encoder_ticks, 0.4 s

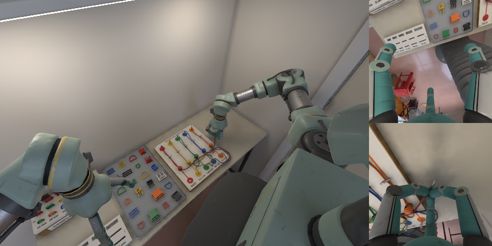R joints 85 72 -116 105 -120 72 -10, 397 -437 788, 0 0 -100, -90 -44 -1, 3, tips 0 -12 132, 4 4 132, -9 5 132. L joints 110 42 -93 120 -108 112 -49, 405 170 1071, 0 0 -100, 0 -100 0, 142, tips 0 82 147, 71 -41 147, -71 -41 147. Torso joints 365. Base. Camera 159 149 1537, 43 -54 -73, -78 -62 -1
3021,2862,729,3240,681,2863,1936,3,0,-12,132,4,4,132,-9,5,132,3305,2522,993,3411,818,3324,1495,142,0,82,147,71,-41,147,-71,-41,147,365,0,0,2048

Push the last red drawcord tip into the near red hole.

3097,2883,788,3394,634,3039,2242,0,0,-10,131,1,1,129,-6,3,130,3304,2522,993,3411,818,3324,1495,142,0,82,147,71,-41,147,-71,-41,147,365,0,0,2048
